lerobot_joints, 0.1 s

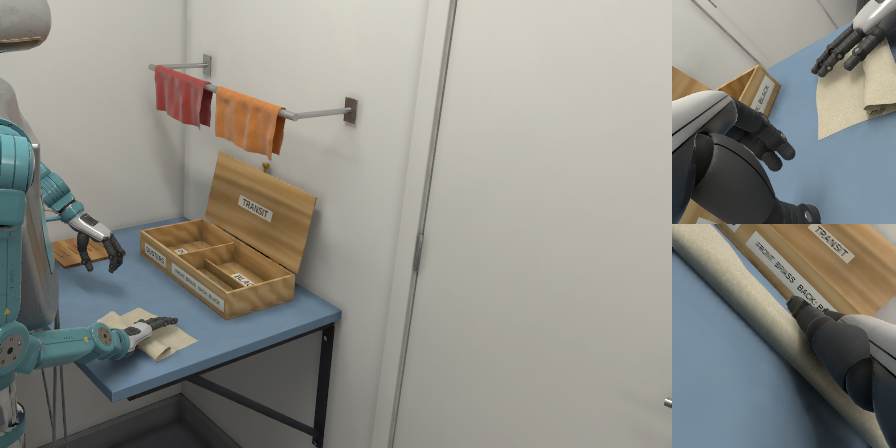R joints -7 2 -37 77 -44 -7 42, 339 33 760, 35 24 -90, 76 49 43, 30, tips 56 104 74, 27 144 97, 5 154 102. L joints 1 79 -52 121 4 -13 49, 297 283 888, 11 -9 -99, -77 62 -14, 44, tips 15 -17 124, 21 -76 126, 4 -77 125. Torso joints 425. Base. Camera -52 -1382 1675, 49 80 -36, 87 -49 9
{"right_j1.pos": -7.2, "right_j2.pos": 2.0, "right_j3.pos": -36.9, "right_j4.pos": 77.0, "right_j5.pos": -44.5, "right_j6.pos": -7.1, "right_j7.pos": 42.3, "right_grip.pos": 31, "right_thumb_x.pos": 56.5, "right_thumb_y.pos": 103.8, "right_thumb_z.pos": 74.1, "right_index_x.pos": 26.9, "right_index_y.pos": 143.5, "right_index_z.pos": 96.8, "right_middle_x.pos": 4.6, "right_middle_y.pos": 153.5, "right_middle_z.pos": 101.5, "left_j1.pos": 1.4, "left_j2.pos": 78.7, "left_j3.pos": -52.2, "left_j4.pos": 120.9, "left_j5.pos": 4.3, "left_j6.pos": -13.4, "left_j7.pos": 49.0, "left_grip.pos": 46, "left_thumb_x.pos": 14.9, "left_thumb_y.pos": -17.3, "left_thumb_z.pos": 124.4, "left_index_x.pos": 21.0, "left_index_y.pos": -76.5, "left_index_z.pos": 125.6, "left_middle_x.pos": 3.9, "left_middle_y.pos": -76.6, "left_middle_z.pos": 125.3, "t1.pos": 424.9, "forward.pos": 0.0, "left.pos": 0.0, "turn_left.pos": 0.0}

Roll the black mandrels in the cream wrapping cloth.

{"right_j1.pos": -7.1, "right_j2.pos": 2.8, "right_j3.pos": -38.0, "right_j4.pos": 78.2, "right_j5.pos": -43.6, "right_j6.pos": -8.5, "right_j7.pos": 42.3, "right_grip.pos": 33, "right_thumb_x.pos": 56.5, "right_thumb_y.pos": 102.1, "right_thumb_z.pos": 76.2, "right_index_x.pos": 26.6, "right_index_y.pos": 143.6, "right_index_z.pos": 96.3, "right_middle_x.pos": 4.8, "right_middle_y.pos": 153.0, "right_middle_z.pos": 101.4, "left_j1.pos": 1.5, "left_j2.pos": 78.7, "left_j3.pos": -52.2, "left_j4.pos": 120.9, "left_j5.pos": 4.4, "left_j6.pos": -13.4, "left_j7.pos": 48.9, "left_grip.pos": 47, "left_thumb_x.pos": 14.9, "left_thumb_y.pos": -17.3, "left_thumb_z.pos": 124.7, "left_index_x.pos": 20.9, "left_index_y.pos": -76.9, "left_index_z.pos": 125.6, "left_middle_x.pos": 4.0, "left_middle_y.pos": -77.0, "left_middle_z.pos": 125.1, "t1.pos": 424.7, "forward.pos": 0.0, "left.pos": 0.0, "turn_left.pos": 0.0}
